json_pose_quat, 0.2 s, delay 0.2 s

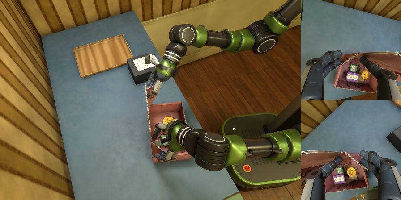R 717 -62 207, 49 11 -86, -20 -95 -23, 43, tips 0 -29 146, 12 30 146, -12 31 147. L 719 167 208, 49 -11 -87, 19 -95 23, 44, tips 0 30 145, 12 -30 147, -12 -31 147. Base. Camera 749 418 921, -3 -52 -86, -99 11 -3
{"right": {"position": [0.717, -0.062, 0.207], "rotation": [0.089, -0.957, 0.129, -0.245], "gripper": 0.043, "thumb": [0.000, -0.029, 0.146], "index": [0.012, 0.030, 0.146], "middle": [-0.012, 0.031, 0.147]}, "left": {"position": [0.719, 0.167, 0.208], "rotation": [0.089, 0.958, 0.122, 0.244], "gripper": 0.044, "thumb": [0.000, 0.030, 0.145], "index": [0.012, -0.030, 0.147], "middle": [-0.012, -0.031, 0.147]}, "base": [0.000, 0.000, 0.000]}

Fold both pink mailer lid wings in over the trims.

{"right": {"position": [0.710, -0.044, 0.206], "rotation": [0.122, -0.977, 0.085, -0.152], "gripper": 0.044, "thumb": [0.000, -0.031, 0.146], "middle": [-0.012, 0.028, 0.147]}, "left": {"position": [0.711, 0.149, 0.206], "rotation": [0.125, 0.978, 0.078, 0.150], "gripper": 0.043, "thumb": [0.000, 0.031, 0.146], "index": [0.012, -0.031, 0.147], "middle": [-0.012, -0.028, 0.146]}}
